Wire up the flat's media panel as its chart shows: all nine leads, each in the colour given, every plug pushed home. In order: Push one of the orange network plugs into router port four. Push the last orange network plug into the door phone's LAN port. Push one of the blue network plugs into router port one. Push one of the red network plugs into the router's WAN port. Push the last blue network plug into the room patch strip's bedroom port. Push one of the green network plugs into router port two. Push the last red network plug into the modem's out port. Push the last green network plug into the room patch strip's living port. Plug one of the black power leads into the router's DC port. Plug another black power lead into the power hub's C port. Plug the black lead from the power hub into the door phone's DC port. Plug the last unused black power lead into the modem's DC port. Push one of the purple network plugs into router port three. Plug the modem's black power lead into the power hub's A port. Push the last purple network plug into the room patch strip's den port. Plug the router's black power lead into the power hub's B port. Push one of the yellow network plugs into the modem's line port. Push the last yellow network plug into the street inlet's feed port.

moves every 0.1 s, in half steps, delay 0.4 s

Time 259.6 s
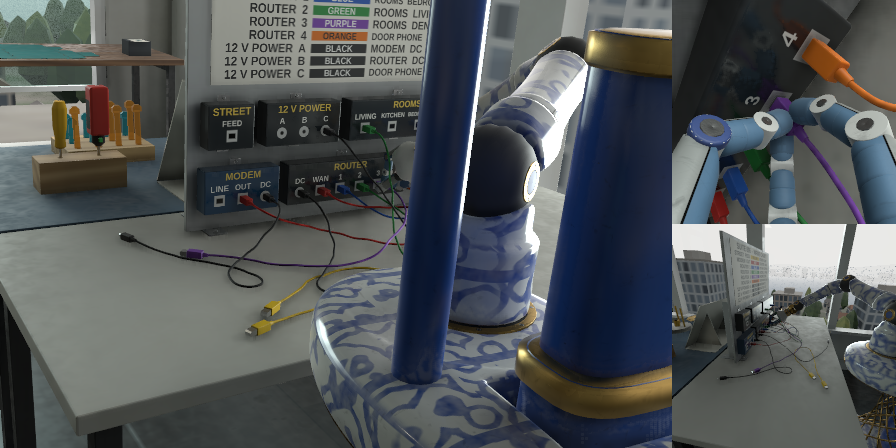C519 R534608646456560566535580451003t500498642i512506646m487505646e589531539

R497500501t500506497i484491491m517491491
R504500495t500501499i496498498m504498498
R504500495t500500499i500501500m500501500
R501500496t500499499i500501500m499501500
R502500494t500499499i501501499m499502499
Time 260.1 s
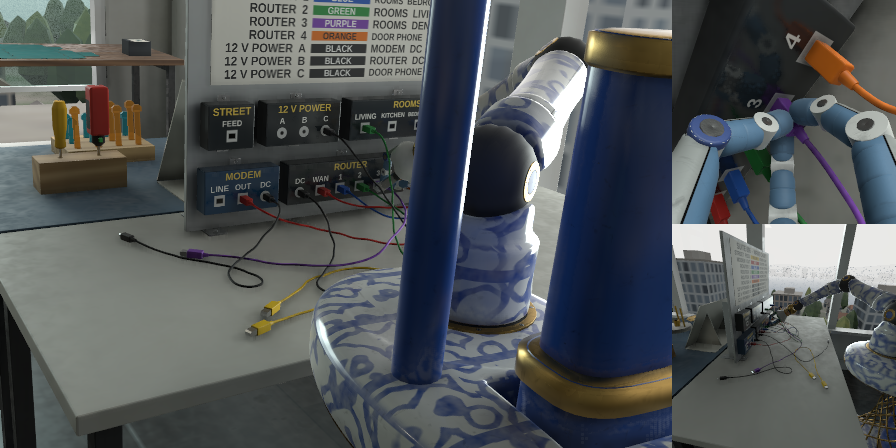C519 R533608646456561566535579450003t500498642i512506646m487506646e588531539

R505498491t500498500i501502500m499502500
R515486478t500490502i505505500m494505500
R525470462t500485503i507505500m494505500
R537456442t500486503i504503500m496503500
